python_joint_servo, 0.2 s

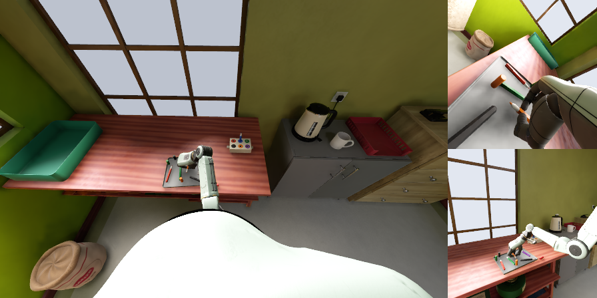R joints 8 16 84 36 -78 -78, 653 46 814, 22 -3 -97, 41 91 6, 0, tips 22 42 128, 25 68 131, 8 54 78, -14 51 69. Torso joints 676. Camera 102 -23 1650, 59 -19 -79, -30 -95 0
arm.servo_j([0.136, 0.285, 1.464, 0.628, -1.356, -1.364])
arm.gripper.move(0.000)
arm.move_thumb(0.022, 0.042, 0.128)
arm.move_index(0.025, 0.068, 0.131)
arm.move_middle(0.008, 0.054, 0.078)
arm.move_ring(-0.014, 0.051, 0.069)
torso.move(0.676)

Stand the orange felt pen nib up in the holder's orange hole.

arm.servo_j([0.136, 0.286, 1.486, 0.625, -1.375, -1.349])
arm.move_thumb(0.022, 0.043, 0.127)
arm.move_index(0.025, 0.066, 0.129)
arm.move_middle(0.008, 0.053, 0.081)
arm.move_ring(-0.014, 0.050, 0.071)
